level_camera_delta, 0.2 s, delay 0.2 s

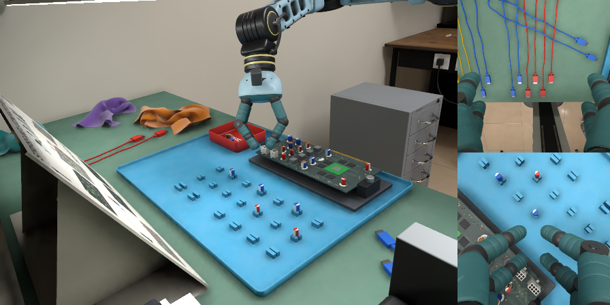R 38 291 639, -5 91 -41, -99 0 13, 14, tips 19 -15 131, 19 15 131, -19 15 131, -19 -15 131. L 303 114 265, 0 100 0, -59 0 81, 112, tips 19 66 131, 19 -66 131, -19 -66 131, -19 66 131. Base. Camera 381, -4 43 90, 100 9 0

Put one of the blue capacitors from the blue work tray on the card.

R536510387499500500499t500500500i500500500m500500500r500500500 L500500500500500500500 B500500500
